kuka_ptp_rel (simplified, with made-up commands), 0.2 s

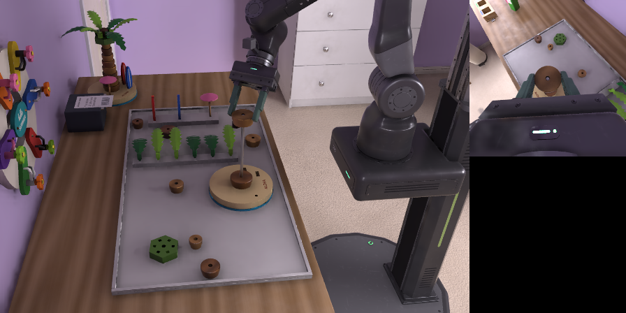R joints 6 18 105 55 51 80, 465 62 240, 35 60 -71, 87 -50 0, 52. Torso joints 436. Base. Camera 625 1091 838, -11 -81 -57, -99 12 2

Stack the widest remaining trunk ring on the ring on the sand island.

PTP_REL {A1 0.58, A2 4.12, A3 1.40, A4 3.84, A5 -2.58, A6 -6.44}
GRIP(42.3)
